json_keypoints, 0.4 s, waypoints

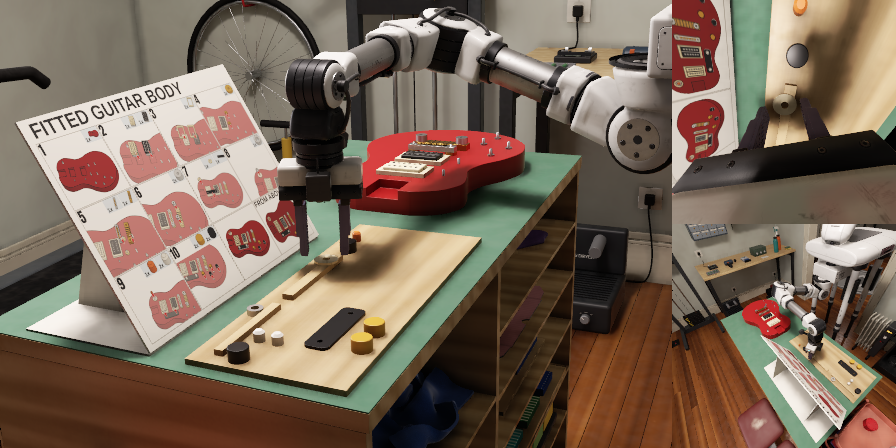R 617 323 919, 0 0 -100, -92 -40 0, 44. Base. Camera 70 1304 1335, 45 -83 -32, -89 -46 -5
{"arm": {"points": [616.9, 323.0, 1039.2, 646.5, 335.8, 919.3, 587.5, 310.1, 919.2]}, "base": [0.0, 0.0, 0.000]}

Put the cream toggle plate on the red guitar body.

{"arm": {"points": [616.1, 323.5, 1029.1, 636.4, 332.3, 909.1, 595.7, 314.6, 909.1]}, "base": [-0.1, -0.2, 0.000]}
